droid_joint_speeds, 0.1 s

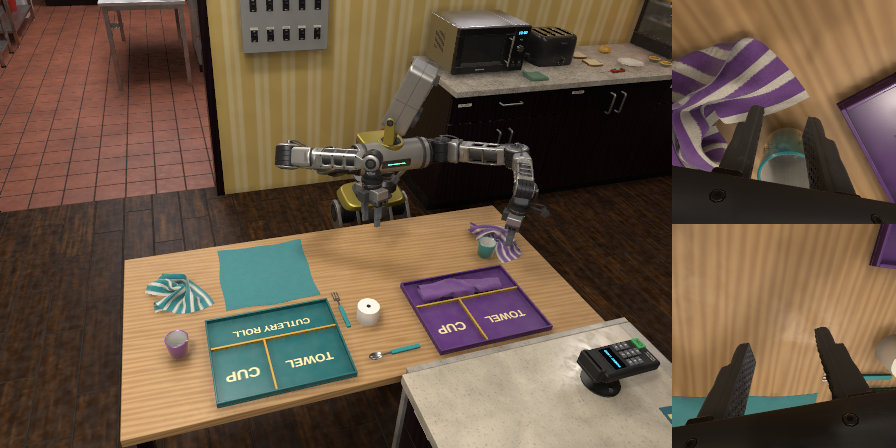R joints 134 52 -108 113 -68 91 -51, 398 -211 172, 17 0 -98, 93 33 16, 51. L joints 107 44 -99 78 101 -95 -102, 519 271 87, 0 1 -100, 70 -71 0, 34. Torso joints 289. Base. Camera 1708 -798 1178, -77 27 -58, 30 95 4

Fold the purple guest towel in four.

[0.00, 0.00, 0.00, 0.00, 0.00, 0.00, 0.00, 0.54, -0.07, 0.02, -0.01, 0.04, -0.04, 0.07, 0.02, 0.70, 0.000, 0.000, 0.000, 0.00]
